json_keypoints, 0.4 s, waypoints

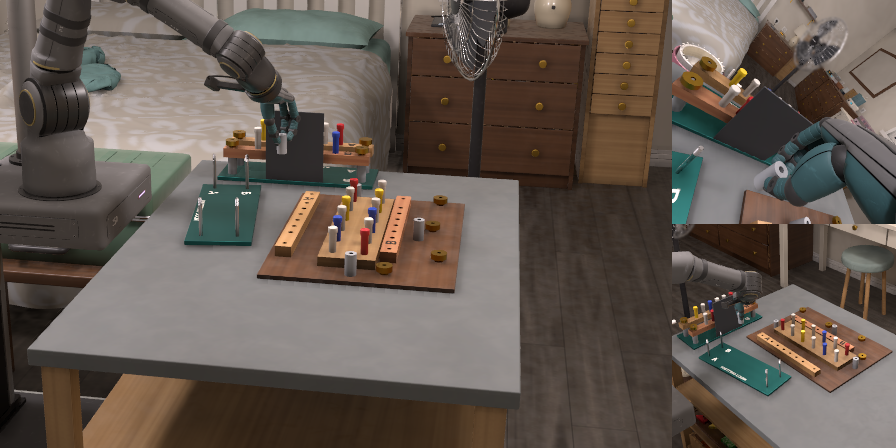R 462 50 120, 7 13 -99, 40 90 14, 11, tips 13 28 104, 17 52 105, 3 50 105. Base. Camera 834 -1861 662, -13 93 -34, 99 15 2
{"arm": {"points": [453.9, 35.1, 238.9, 455.6, 36.2, 117.9, 468.1, 64.3, 122.3], "thumb": [12.7, 27.6, 104.2], "index": [17.4, 52.5, 105.3], "middle": [3.1, 50.2, 104.7]}, "base": [0.0, 0.0, 0.000]}

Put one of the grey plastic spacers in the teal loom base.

{"arm": {"points": [389.5, 55.2, 233.2, 390.2, 61.4, 112.9, 393.7, 81.0, 115.6], "thumb": [13.4, 35.2, 102.0], "index": [17.0, 47.0, 103.2], "middle": [3.4, 47.4, 104.1]}, "base": [0.0, -0.1, 0.000]}
